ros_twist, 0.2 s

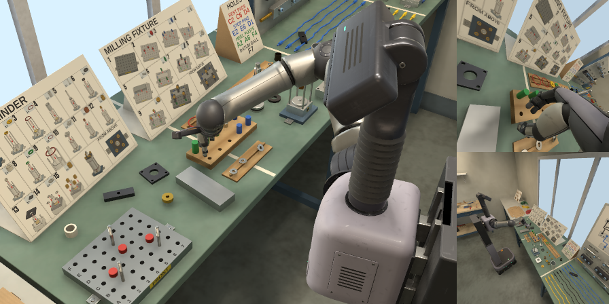R 483 -331 931, 0 1 -100, 46 -89 0, 26, tips 13 20 105, 20 58 106, 5 59 105, -8 34 55. Base. Camera 54 645 1819, 26 -72 -65, -94 -34 -1

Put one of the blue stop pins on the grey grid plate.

twist: {linear: {x: -0.055, y: -0.269, z: 0.000}, angular: {x: -0.02, y: -0.02, z: 0.07}}
gripper: {position: 0.026}
thumb: {thumb_x: 0.000, thumb_y: 0.000, thumb_z: 0.000}
index: {index_x: 0.000, index_y: 0.000, index_z: 0.000}
middle: {middle_x: 0.000, middle_y: 0.000, middle_z: 0.000}
ring: {ring_x: 0.000, ring_y: 0.000, ring_z: 0.000}
cmd_vel: {linear: {x: 0.000, y: 0.000}, angular: {z: 0.00}}
